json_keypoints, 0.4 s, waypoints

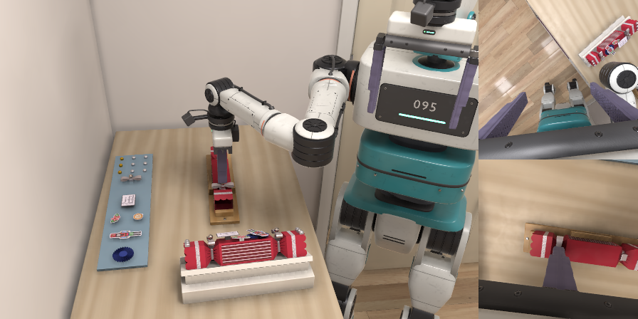R 234 -465 91, 0 0 -100, -87 -50 0, 0. L 372 -13 459, 0 0 -100, 0 -100 0, 128. Base. Camera 1179 25 856, -76 -35 -55, -42 91 0
{"right": {"points": [234.1, -464.4, 210.8, 243.0, -459.7, 90.8, 225.7, -469.7, 90.8]}, "left": {"points": [372.2, -12.8, 578.9, 372.2, -86.8, 458.9, 372.2, 61.2, 458.9]}, "base": [0.0, 0.0, 0.000]}

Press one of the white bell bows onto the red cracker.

{"right": {"points": [234.0, -464.4, 215.7, 243.0, -459.7, 95.7, 225.7, -469.7, 95.7]}, "left": {"points": [372.3, -12.9, 578.9, 372.3, -86.9, 458.9, 372.3, 61.1, 458.9]}}
